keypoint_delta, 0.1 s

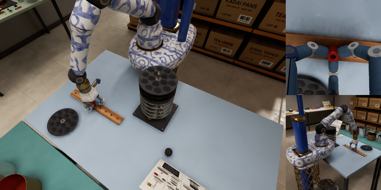R -295 720 447, 1 100 1, 56 1 -83, 15, tips 0 -17 132, 14 8 132, -12 7 133. Base. Camera 1515, -2 82 58, 100 3 0

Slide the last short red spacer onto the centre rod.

R500488501509500487492500511t500504498i493496495m507496496 B500500500
